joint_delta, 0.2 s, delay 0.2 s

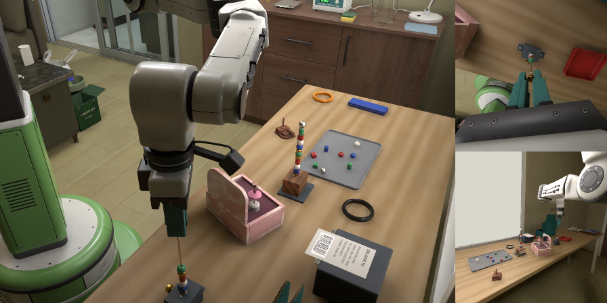R joints 74 93 97 53 -97 -87 79, 183 -614 971, 0 0 -100, -44 -90 0, 13. Torso joints 393. Base. Camera 60 -1052 1413, 36 75 -56, 90 -43 0

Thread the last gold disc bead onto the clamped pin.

R501481503497513514502497
